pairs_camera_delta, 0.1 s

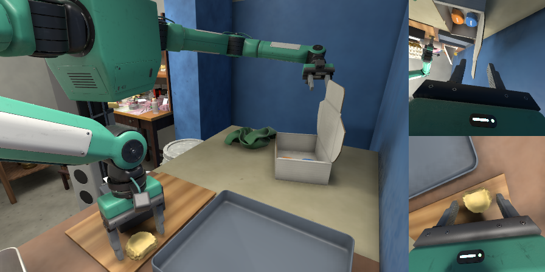R -133 215 464, 8 94 33, -74 28 -62, 82. L 443 -188 855, -21 78 -58, 96 7 -26, 46. Base. Camera 396, -3 -93 -37

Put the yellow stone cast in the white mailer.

R: position x=+1 y=+1 z=+0 rotation rx=+0.0 ry=+0.4 rz=+0.2 grip=-5 | L: position x=+0 y=+0 z=+0 rotation rx=-0.1 ry=+0.0 rz=+0.0 | base forward=+0 left=+0 turn_left=+0.0
